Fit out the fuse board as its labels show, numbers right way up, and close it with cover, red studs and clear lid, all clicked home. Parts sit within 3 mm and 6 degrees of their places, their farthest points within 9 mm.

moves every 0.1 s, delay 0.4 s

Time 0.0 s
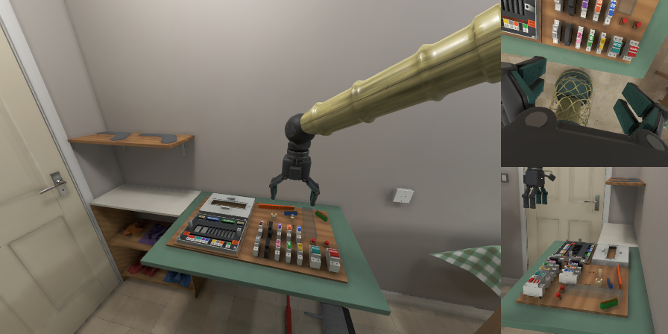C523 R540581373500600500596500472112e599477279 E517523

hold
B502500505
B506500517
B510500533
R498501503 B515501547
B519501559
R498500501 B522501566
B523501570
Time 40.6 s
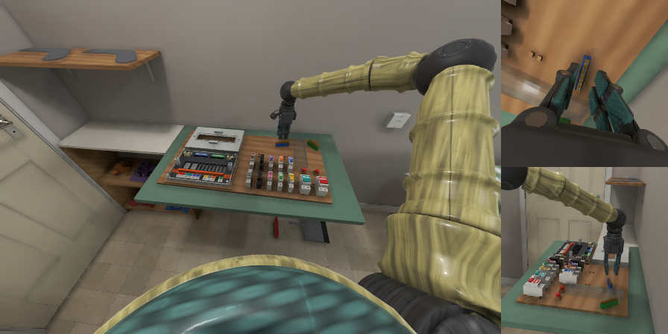C546 R549637445500600500490500600028e617534357 E488546

hold
hold
hold
R500504498
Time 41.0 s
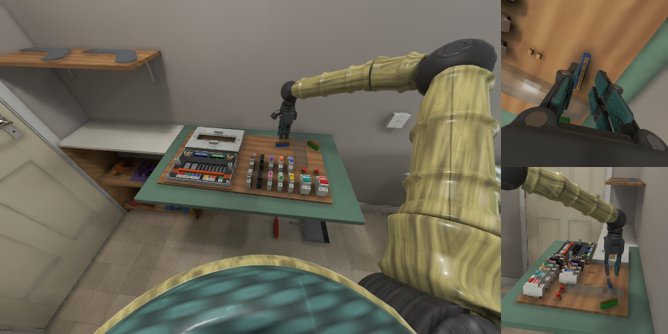C546 R550637445500600500490500600028e617534357 E488546

R501510497
R502516497
R502520497
R501520498
R500517499
R500509499e501506502
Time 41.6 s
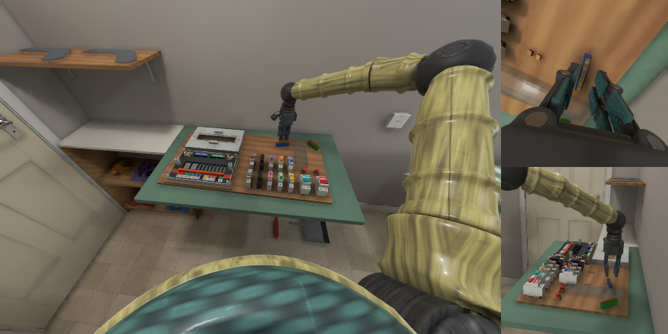C546 R550639444500600500490500600028e617534357 E488546

R499503499e502504501
hold
hold
R500500500500500500472
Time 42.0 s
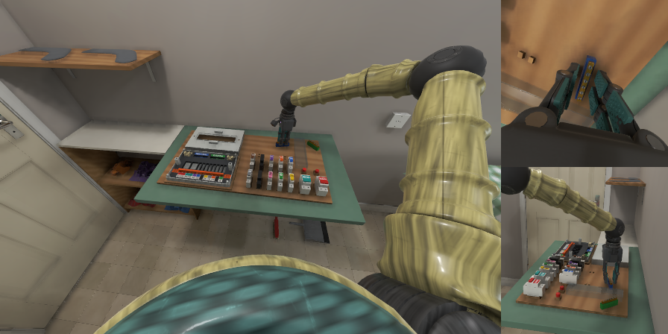C546 R550648444500600500490500600028e617537358 E488546

hold
hold
hold
hold
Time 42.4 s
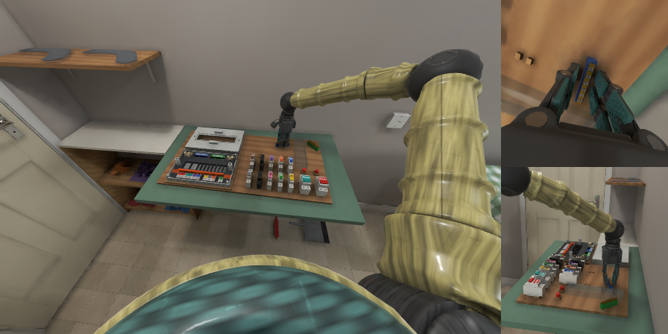C546 R550649444500600500490500600028e617538359 E488546

hold
R499493500
R498485499
R491475497500501500500
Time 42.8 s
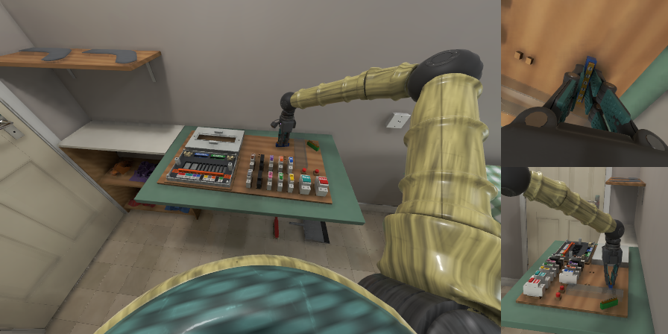C546 R551649444500600500490500600013e617538359 E488546

R482469495
R465477492500502499500e483487503
R451490489500503500500e474491509
R445499487500503500500e468493512
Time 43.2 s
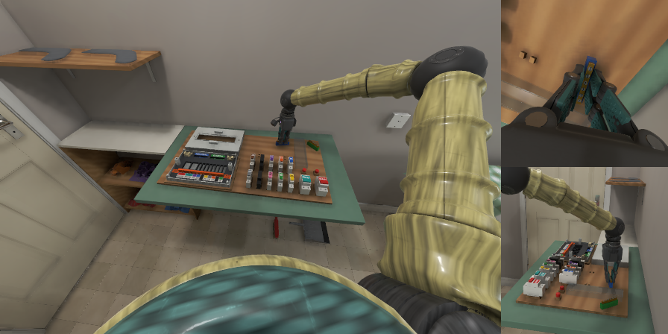C546 R550645443500600500491500600013e617537358 E488546

R444499487500503500500e466492511
R445499486500503500500e465494511
R445499486500503501500e464495511
R445500487500503501500e463495510
